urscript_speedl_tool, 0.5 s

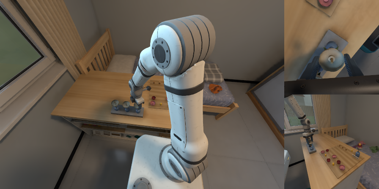R -33 625 386, 0 100 0, 52 0 -86, 57. Base. Camera 757, 0 79 61, 100 0 0

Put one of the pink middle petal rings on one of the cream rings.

speedl(in_tool([0.000, 0.000, 0.007, 0.00, 0.00, 0.01]), a=5)
rq_move(98)
set_base([0.000, 0.000, 0.000])
